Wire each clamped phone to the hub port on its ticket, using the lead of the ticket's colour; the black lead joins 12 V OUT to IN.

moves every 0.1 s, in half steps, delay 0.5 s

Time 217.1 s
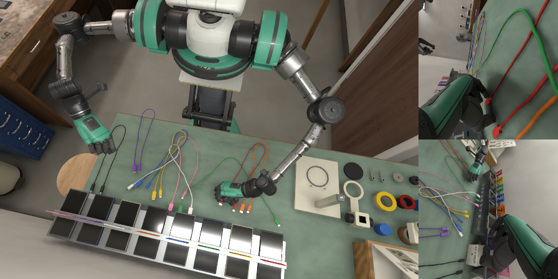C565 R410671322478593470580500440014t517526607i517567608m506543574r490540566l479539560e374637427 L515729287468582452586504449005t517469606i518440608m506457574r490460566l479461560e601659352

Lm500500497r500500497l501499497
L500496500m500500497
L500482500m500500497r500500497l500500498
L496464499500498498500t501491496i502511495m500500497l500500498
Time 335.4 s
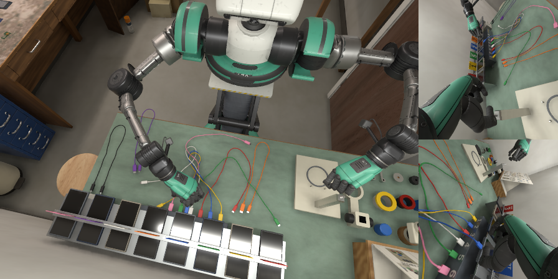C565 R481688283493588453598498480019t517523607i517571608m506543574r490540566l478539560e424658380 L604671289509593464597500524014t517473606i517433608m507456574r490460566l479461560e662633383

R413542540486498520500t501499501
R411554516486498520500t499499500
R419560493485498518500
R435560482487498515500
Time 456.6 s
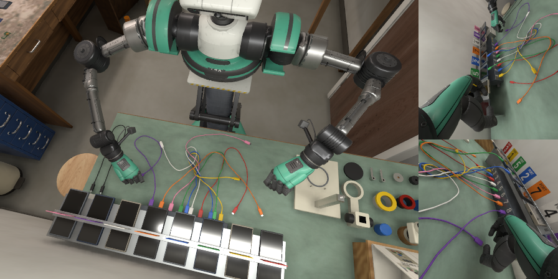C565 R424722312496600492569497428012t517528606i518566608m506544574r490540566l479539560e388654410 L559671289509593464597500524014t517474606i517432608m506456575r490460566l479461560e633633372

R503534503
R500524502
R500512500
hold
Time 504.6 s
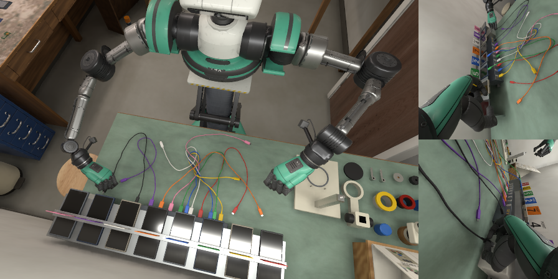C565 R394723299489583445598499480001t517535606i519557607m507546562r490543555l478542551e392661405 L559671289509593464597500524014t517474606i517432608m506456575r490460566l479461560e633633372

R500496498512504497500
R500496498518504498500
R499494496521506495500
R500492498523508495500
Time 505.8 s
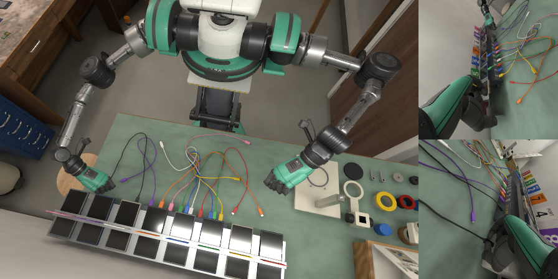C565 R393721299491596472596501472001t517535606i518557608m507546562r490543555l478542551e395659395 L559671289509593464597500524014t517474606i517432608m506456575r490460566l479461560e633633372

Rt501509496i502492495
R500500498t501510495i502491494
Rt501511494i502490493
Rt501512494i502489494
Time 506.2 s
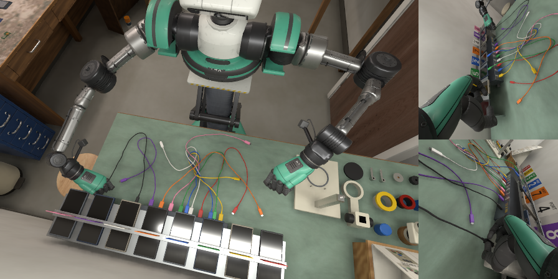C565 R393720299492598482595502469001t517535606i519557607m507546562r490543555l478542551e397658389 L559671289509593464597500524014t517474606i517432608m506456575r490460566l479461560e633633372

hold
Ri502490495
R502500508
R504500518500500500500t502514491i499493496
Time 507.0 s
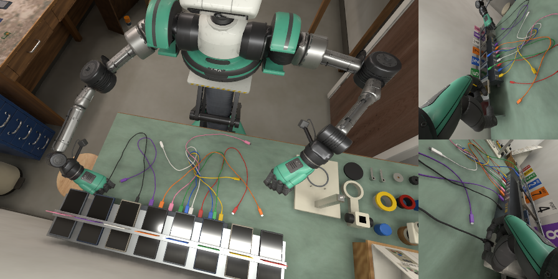C565 R393720299492598481595502469001t517534608i522554606m507546562r490543555l478542551e397658389 L559671289509593464597500524014t517474606i517432608m506456575r490460566l479461560e633633372

R472510510466492503500e487500544
R473512508468492503500t502507495i501497499
R480516504474492504500t501505497i501495497
R488520503480494504500i501494497
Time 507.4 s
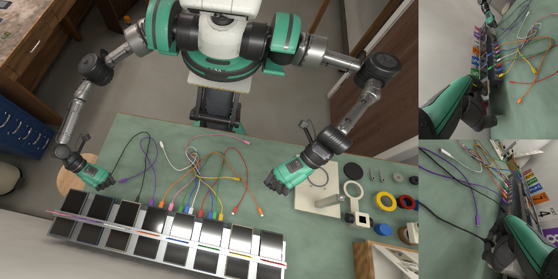C565 R393721304491596473596501471000t516534608i519553604m507546562r490543555l478542551e393658398 L559671289509593464597500524014t517474606i517432608m506456575r490460566l479461560e633633372

R497522503488498503500
R500520502494500499500
R500514500
R500512500
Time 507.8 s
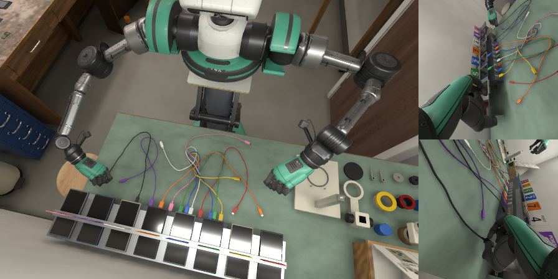C565 R387723305491586450597498478001t517536605i519558608m507546562r490543555l478542551e390658407 L559671289509593464597500524014t517474606i517432608m506456575r490460566l479461560e633633372

hold
Ri501494497
Rt501507497i501493496
Rt501508496i501492495
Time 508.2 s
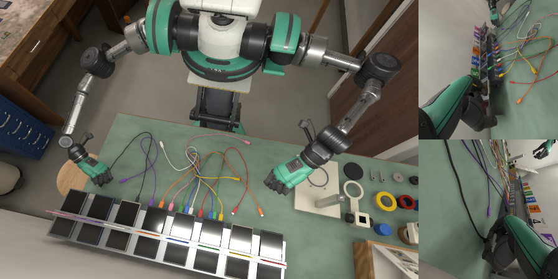C565 R387727305491582444598497480001t517536606i518558608m507546562r490543555l478542551e391661409 L559671289509593464597500524014t517474606i517432608m506456575r490460566l479461560e633633372

Rt501507497i501493497
R500504502500498502500t500502499i500498499
R499506504t500499500i500501500
R499510504t500498500i500502500
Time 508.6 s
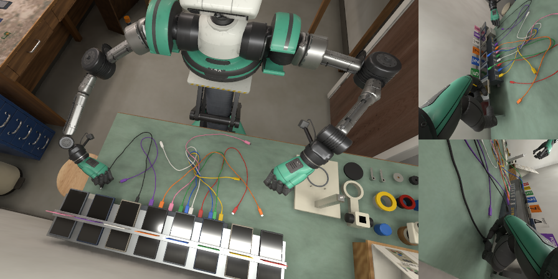C565 R387728305491582443598497480001t517536606i518557608m507546562r490543555l478542551e391662409 L559671289509593464597500524014t517474606i517432608m506456575r490460566l479461560e633633372

hold
R500506500
hold
R500502500
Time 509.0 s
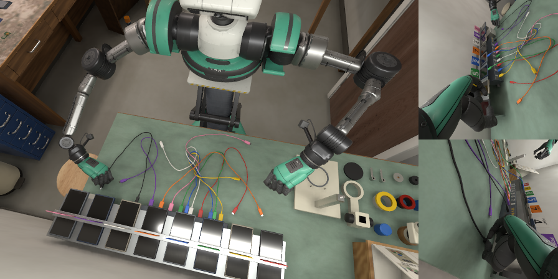C565 R387728305491582443598497480001t517536606i518557607m507546562r490543555l478542551e391662409 L559671289509593464597500524014t517474606i517432608m506456575r490460566l479461560e633633372

hold
hold
R500504500
R500506500
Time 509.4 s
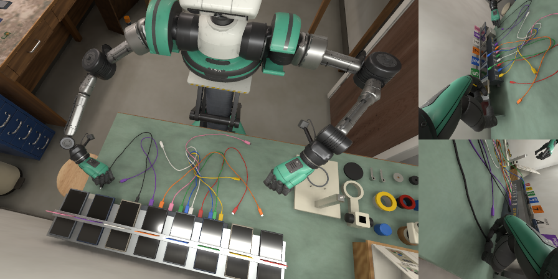C565 R386730306491582444598498480004t516534606i518559607m507546562r490543555l478542551e391662409 L559671289509593464597500524014t517474606i517432608m506456575r490460566l479461560e633633372

hold
R500506502i499500501
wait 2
R500506500t501504501i500496502m499498512r500497511l501497509
R500504498i500496501
Rt501500500i500501500
Rt501504498i500497498m500500502r500500501l500500501
Rt502508495i502493495m500500497r500500497l500500497
R500506498t502510495i502490495l501500497
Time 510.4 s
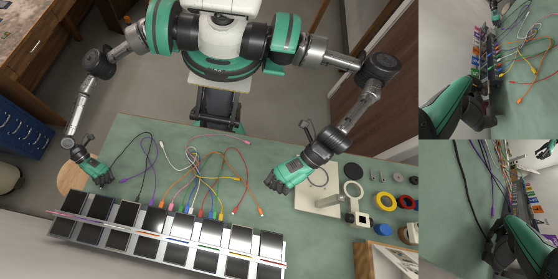C565 R387730306491582443598498480004t516534606i518559607m507545563r490543556l478542551e391662409 L559671289509593464597500524014t517474606i517432608m506456575r490460566l479461560e633633372

Rm500500497r500500497
Rt501510495m500500497r500500497l501501497
Ri502490495m500500497
Rt502510495m500500497r500500497
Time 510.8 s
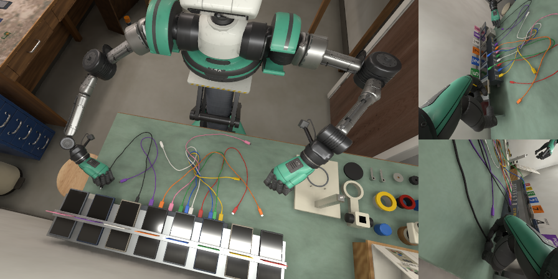C565 R387730305491582444598498480000t517535606i518558607m506543573r490540565l479539559e392662408 L559671289509593464597500524014t517474606i517432608m506456575r490460566l479461560e633633372

Rm500500497r500501497l500500498
hold
R498506502t501508496i500492496m500500498r500500498
Rt500503499i500497499m500500501r500500501l500500501
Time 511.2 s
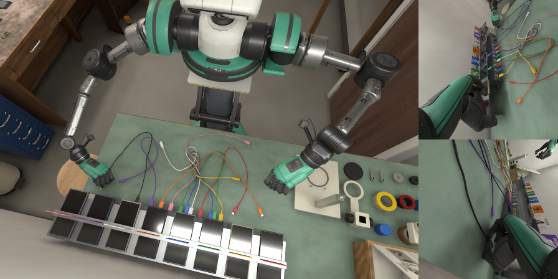C565 R387730305491582443598498480000t517536605i519558607m506543569r490540561l479540555e392663408 L559671289508593464597500524014t517474606i517432608m506456575r490460566l479461560e633633372

R498504502t500499500i500501500r500499502
R498502500t500498500
R498502498t500497500i500502500
R499500496t500497500i500503500
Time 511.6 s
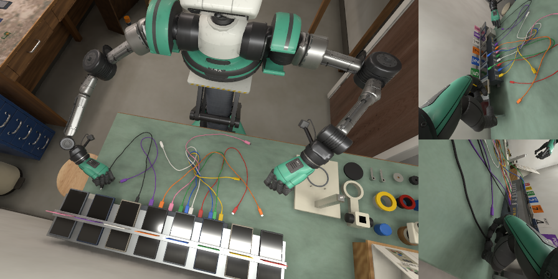C565 R387729305491582443598497480000t517536605i521557607m506543566r490541558l479540553e392663408 L559671289508593464597500524014t517474606i517432608m506456575r490460566l479461560e633633372

R498500492
R501502494t500499500
R499504496i500502501
hold
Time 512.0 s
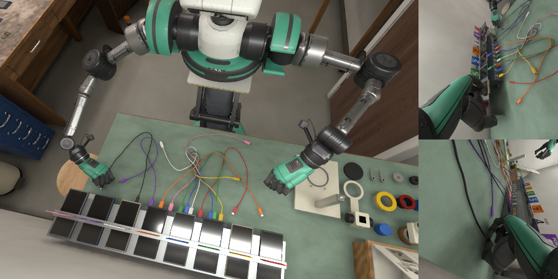C565 R386730305491582444598497480002t517534606i520559607m506543567r490540560l479540554e392663408 L559671289509593464597500524014t517474606i517432608m506456575r490460566l479461560e633633372

hold
hold
Rt501502501i498500502m500500508r500500506l500499506
R500504498t500504501i498497502
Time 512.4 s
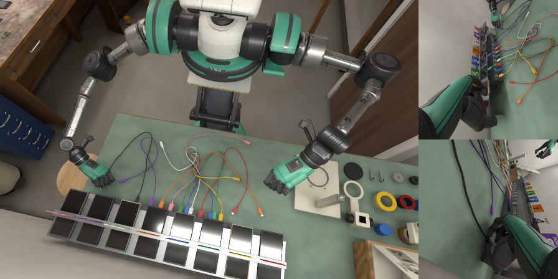C565 R386730304491582444598498480006t517532606i520561606m506543567r490540560l479540554e392663407 L559671289509593464597500524014t517474606i517432608m506456575r490460566l479461560e633633372

R499504496
Rt501503501i500496501
Rt501498500i500500501
Rt501502498i500497498m500500499r500500499l501500499
Rt501507496i501493496m500500497r500500497l501500497
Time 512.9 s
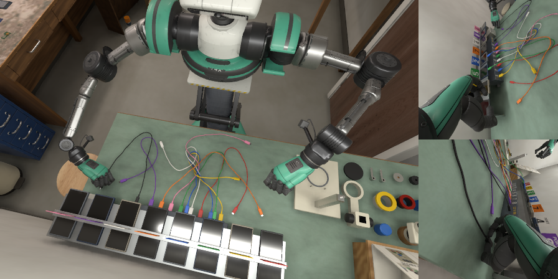C565 R386730304491582443598498480005t517533606i519561607m506543571r490540563l479539557e392663407 L559671289509593464597500524014t517474606i517432608m506456575r490460566l479461560e633633372

R500504500t502510495i502490495
Ri502491496m500500497r500500497l501500497
Rt502510495i502490495m500500497r500500497l501500497
Rt501511495m500500497
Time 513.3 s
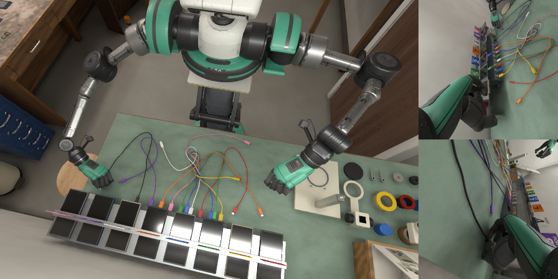C565 R386729303491582443598498480002t517534606i519558608m506543574r490540566l478539560e392663406 L559671289508593464597500524014t517474606i517432608m506456575r490460566l479461560e633633372

Ri501490495m500500497r500500497l500500498
Rm500500497r500500497l500500498
R500494502
R504484501m500500497r499501498l500501498
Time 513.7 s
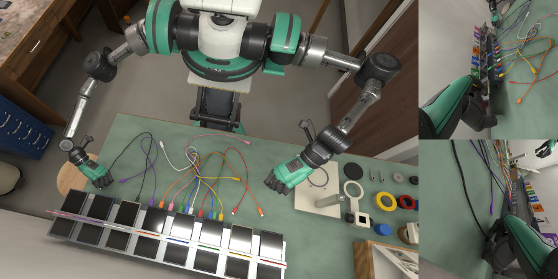C565 R386730303491582443598498480000t518535605i519558607m506543571r491540562l479539556e392663406 L559671289509593464597500524014t517474606i517432608m506456575r490460566l479461560e633633372

R516474498t502509495i502491495m500500497
R527470494500500502500t501505497i501494497
R532472489t501504498i501495498m500501498r500501499l500501499
R527476484500500502500
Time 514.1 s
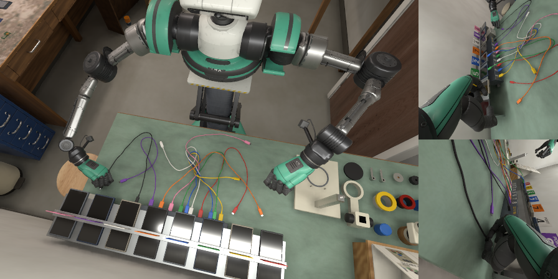C565 R386730303491582444598498480000t517536606i518558607m506543567r491540559l479539554e392663406 L559671289509593464597500524014t517474606i517432608m506456575r490460566l479461560e633633372

R515482482m500502499r500501499l500501499
R505488485r500501499l500501499
R500492492
hold
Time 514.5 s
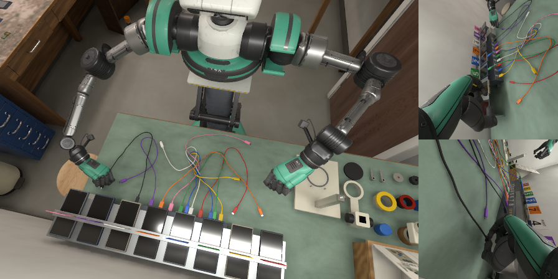C565 R389725303490582444598498480000t518535606i519557607m506543564r490540558l479540552e391661408 L559671289509593464597500524014t517474606i517432608m506456575r490460566l479461560e633633372

Rr499502500
R500500500
hold
hold
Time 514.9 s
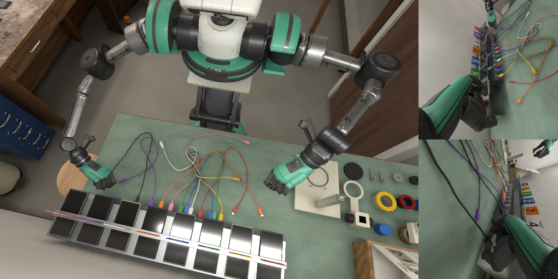C565 R393721299489582444598499480001t518535606i519557608m506545563r490542556l478541551e391660407 L559671289509593464597500524014t517474606i517432608m506456575r490460566l479461560e633633372

R503500495500496502500
R504500491
R504500489500496500500
R500498490
R501498494
hold
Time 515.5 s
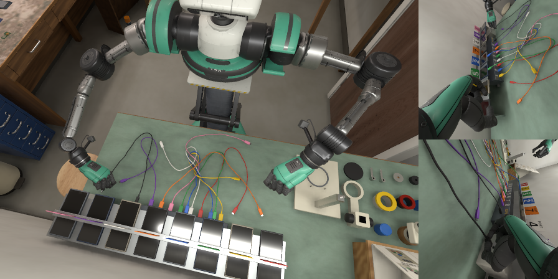C565 R393721299489582444598499480002t518535606i519557608m506545563r489543556l478542551e391660406 L559671289509593464597500524014t517474606i517432608m506456575r490460566l479461560e633633372

hold
R500500498
R499500494502500500500
R498498492
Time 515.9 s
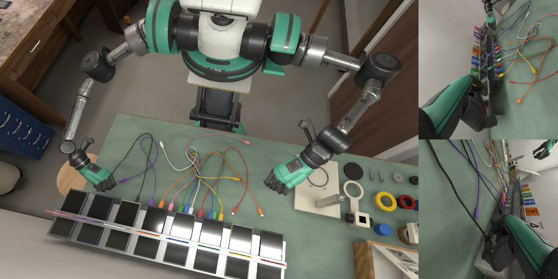C565 R394721297491582444599500483002t518535606i519557608m506545563r489543556l478542551e392661404 L559671289509593464597500524014t517474606i517432608m506456575r490460566l479461560e633633372

R498498492
R501500494
R499500494e500494492
R499500494
R497498495t499505498i501494497
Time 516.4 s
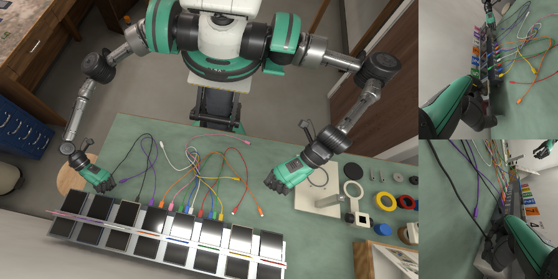C565 R394721296491582444599500483002t518535606i519557608m506545563r489543556l478542551e393661402 L559671289509593464597500524014t517474606i517432608m506456575r490460566l479461560e633633372

R499500496t499507497i501493496
Ri502492495
Rt500509496i502491495
Rt500510495i502490494
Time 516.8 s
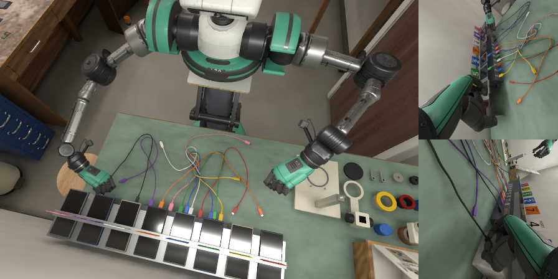C565 R394721295491583444599500483002t518535606i519557608m506545563r489543556l478542551e393661401 L559671289509593464597500524014t517474606i517432608m506456575r490460566l479461560e633633372

hold
Rt501513493i502488492
R500500498498500500500t502518489i503483488
R500500498496500501500t502519489i504482488
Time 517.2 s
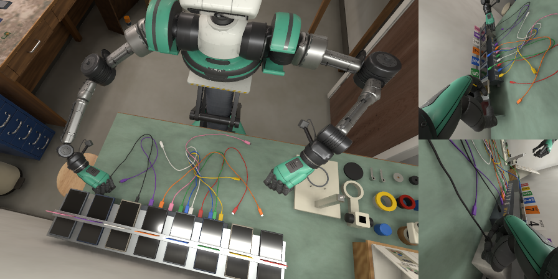C565 R393721295491583445599500483001t518535606i518557607m506545563r489543556l478542551e393661400 L559671289509593464597500524014t517474606i517432608m506456575r490460566l479461560e633633372

R499500496496502501500t502520488i504481487
R499500494496502501500
R496500493
hold
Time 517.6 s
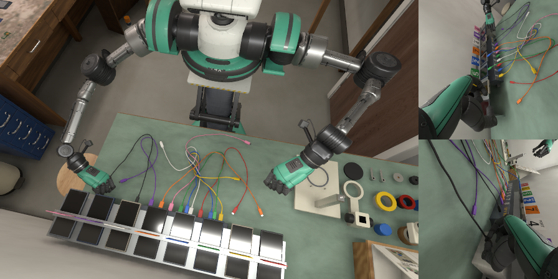C565 R393721295491583444599500483001t518535606i519557607m506545563r489543556l478542551e393661400 L559671289509593464597500524014t517474606i517432608m506456575r490460566l479461560e633633372

R498500490498502500500
R495500489
hold
R496500493500500500500
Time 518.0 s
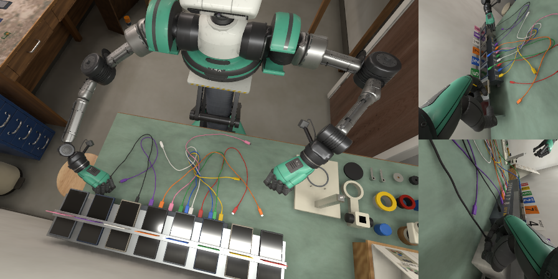C565 R393721294490581443598500482001t517535606i519557607m506545563r489543556l478542551e393661401 L559671289509593464597500524014t517474606i517432608m506456575r490460566l479461560e633633372

hold
hold
Rt501510495i501490494
R499500496t501500500i500499500
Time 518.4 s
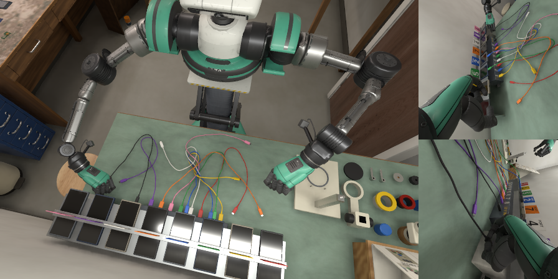C565 R393721294489581442598500482001t517535606i519557607m506545563r489543556l478542551e393661401 L559671289509593464597500524014t517474606i517432608m506456575r490460566l479461560e633633372

R500500498t500499500i500501500
R498500502t500498500i500502500
R500500508i500502500
R503500512t500498500
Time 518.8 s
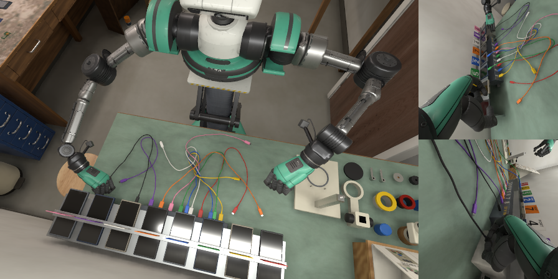C565 R393721294490581442598500482001t517535606i519557607m506545563r489543556l478542551e393661401 L559671289509593464597500524014t517474606i517432608m506456575r490460566l479461560e633633372

R504500518503500497500t500499500
R504500520505502497500t500501500i500501500m500499502r500499501l500499501
R503502516509502496500t500501500m500499505r500500503
R502504510513502493500m500500506r500499504l501498505
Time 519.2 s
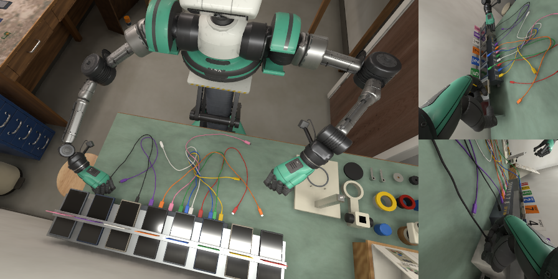C565 R393721294489581442598500482004t517534606i518559608m506545563r489543556l478542551e393661401 L559671289509593464597500524014t517474606i517432608m506456575r490460566l479461560e633633372

R501502504509502494500t500499500m500500506r501497504l501499504
R500500502i499501500m500500506r500498505
Rm500499505r500500503l501499503
Rm500500502r500501503
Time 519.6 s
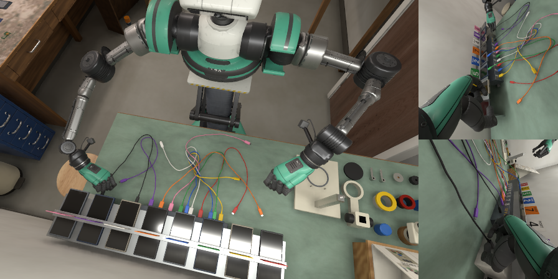C565 R394721297490582444598499481005t517533606i519560608m506545564r490543557l478541551e392661404 L559671289509593464597500524014t517474606i517432608m506456575r490460566l479461560e633633372

Rm500500502r500500502l501499503
Rm500500501r500499503l500500502
Rt500502500i500497500r500499502
Ri500498499
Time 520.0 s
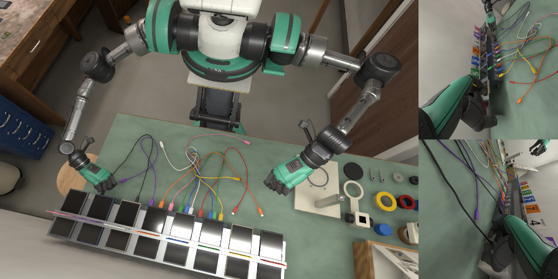C565 R394722299492585449598497480005t517533606i518561608m506544572r490541562l478540555e392660403 L559671289509593464597500524014t517474606i517432608m506456575r490460566l479461560e633633372

Rt501508497i501492496m500500498r500500498l500501499
R498498502t500503500i500497500m500500501r500500499l500500501
Rt501504498i501495498m500500499l501500500
R500500498t500497502i500502502m500500502r500500501l500500501
R499500496t500499500i500498500m500500501
R499498494t501507496i502491496m500500498r500500498l500501498
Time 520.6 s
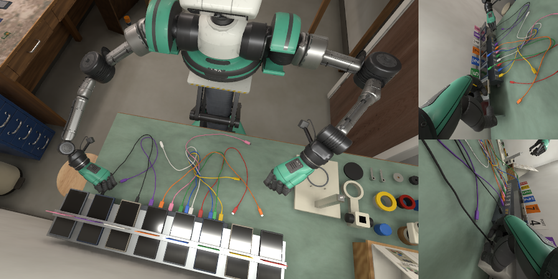C565 R394722299492585449598497480003t517534606i518560608m506544574r490540566l479539559e392660403 L559671289509593464597500524014t517474606i517432608m506456575r490460566l479461560e633633372

R499498494t502516490i503484490r500500497
R499500494t499499502i499503502m500500501r500500501l501500501
R498500492i498505503r500500502l500500501
R495498489t499497503i498506503
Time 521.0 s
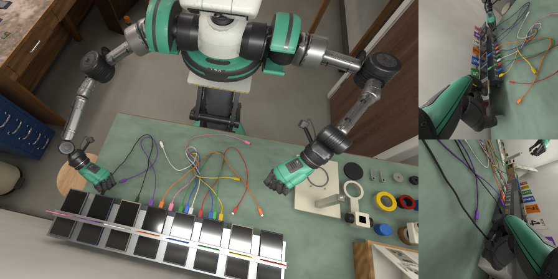C565 R393722299492585449598497480000t518538605i519556606m506544573r490540565l479539559e392660403 L559671289509593464597500524014t517474606i517432608m506456575r490460566l479461560e633633372

R497500486t499498502i498504501l500500501
R497498486i499502501
R495498485
R493498485
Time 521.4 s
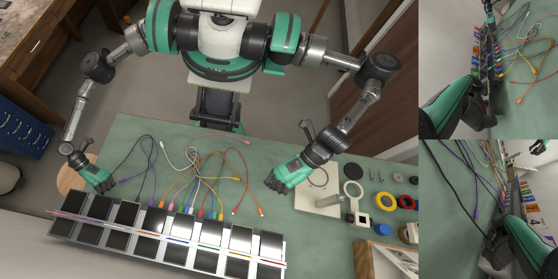C565 R393722298492586449598497480000t518539604i520553606m506544572r490540564l479540558e393661402 L559671289509593464597500524014t517474606i517432608m506456575r490460566l479461560e633633372

R492498483
Rt498497502i499501502
Rt498499501i499501501
R492498483t499504498i500496499m500500498r500500499l500500498
